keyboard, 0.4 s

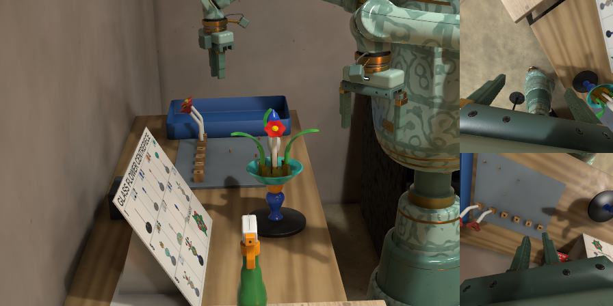R -55 532 1946, 1 100 0, 55 0 -83, 22. L 257 486 1330, 1 100 0, -71 0 70, 110. Base. Camera 847, -2 37 93, 100 4 0

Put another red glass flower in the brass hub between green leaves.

R> a37 f34 w96 e16
